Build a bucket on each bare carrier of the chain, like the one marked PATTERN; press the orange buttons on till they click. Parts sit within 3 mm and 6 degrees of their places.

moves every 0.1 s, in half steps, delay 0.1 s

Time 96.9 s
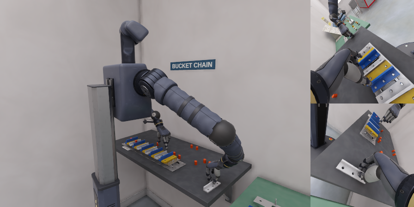C510 R576649471497600504438496578000t515538624i523553625m507553625r490542556l478542551e559556401 L512630549502600497446504584065t515507625i518398625m506456583r490460566l479461560e436556609

Lm500501496
hold
Li500498499
hold
hold
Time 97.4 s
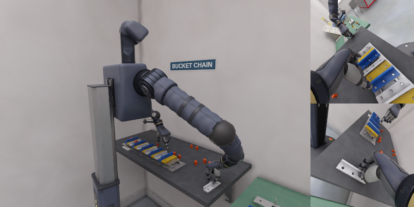C510 R576649471497600504438496578000t515538624i523553625m507553625r490542556l478542551e559556401 L512630549502600497446504584070t515512623i516397625m506456574r490460566l479461560e436556609

hold
hold
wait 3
R500490500 L507500503500496500500t500486502i500507501
R498476504t502522491i498489496m498489494r500501500 L517500508500490500500t500482501i500511500
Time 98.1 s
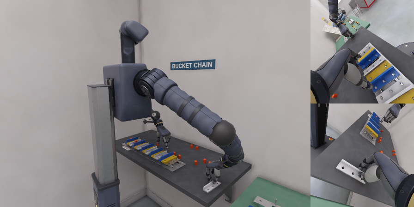C510 R576649471497600504438495578000t515538624i523553625m507553625r490542556l478542551e559556401 L512630549502600497446504584069t515512623i516398625m506456574r490460566l479461560e436556609

R487452517e509472487 L542500521500478500500
R474432533e512464485 L569500534500464500500t500488500
R454434558501498502500e512478497 L597500548500452500500t499485500i499507499
R438450577e514498517 L613500554501442502500t499485500i499512500
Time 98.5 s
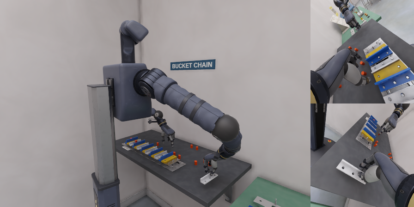C510 R572638476498600504438496578000t515538624i523553626m505553625r490543556l478542551e561550398 L524630555502600497429504571044t515492624i516410625m506456574r490460566l479461560e439558608

R427472594498498501500e515516538 L622498557501438502500t500488500i500513500
R423490599498498501500e516530554 L625498558502438499500t500492500i500512500
R420498598501496502500e515536564 L623500559502438499500t500499500i500510500
R420498598 L620500559502436499500t500499500i500505500
